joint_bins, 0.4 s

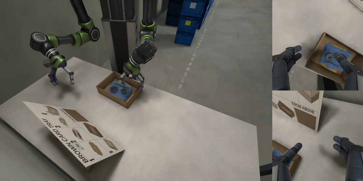R joints 24 -17 127 55 -104 69, 415 -226 184, 46 13 -88, 10 -99 -10, 84, tips 0 -51 146, 12 50 147, -12 50 146. L joints 4 -18 129 41 -103 96, 367 169 160, 14 0 -99, 0 -100 0, 86, tips 0 52 146, 12 -51 147, -12 -51 147. Torso joints 718. Base. Camera 858 273 693, -65 -11 -76, -15 99 -2

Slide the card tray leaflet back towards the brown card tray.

128 128 129 128 128 129 221 128 121 128 128 136 128 128 136 128 124 127 131 127 129 133 231 128 136 128 128 120 128 128 120 128 128 128 128 128
